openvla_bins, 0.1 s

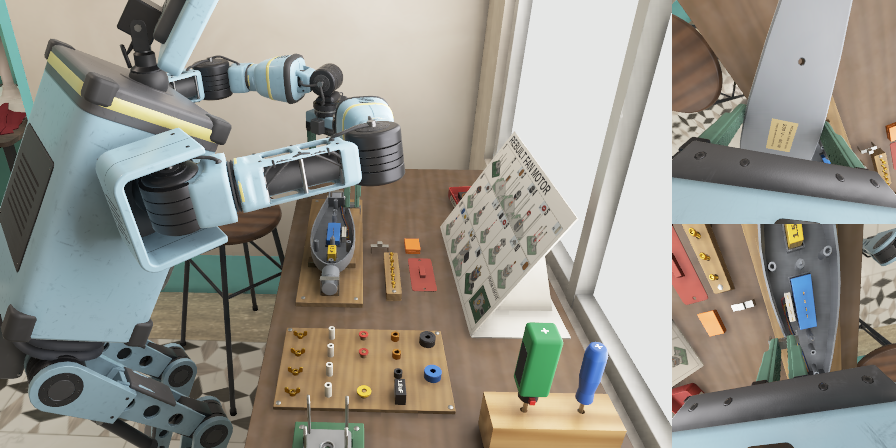R 39 -55 1344, 0 87 49, -100 -2 4, 11. L -24 -179 1508, 0 87 50, 73 34 -59, 100. Base. Camera 716, 0 -87 -49

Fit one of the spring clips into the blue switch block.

119 130 130 128 128 128 0 128 128 128 128 128 128 209 128 128 128
